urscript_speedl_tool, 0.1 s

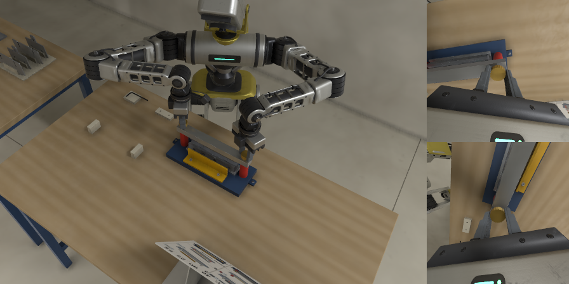R -94 977 903, 0 100 0, -2 0 -100, 30. L 122 978 760, 0 100 0, 58 0 -82, 30. Base. Camera 1119, 1 77 64, 100 -1 0

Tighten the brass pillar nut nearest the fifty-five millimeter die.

speedl(in_tool([0.000, 0.000, 0.000, 0.00, 0.00, 2.22]), a=5) # right
rq_move(255) # right
speedl(in_tool([0.000, 0.000, 0.000, 0.01, 0.00, 2.22]), a=5) # left
rq_move(255) # left
set_base([0.000, 0.000, 0.00])
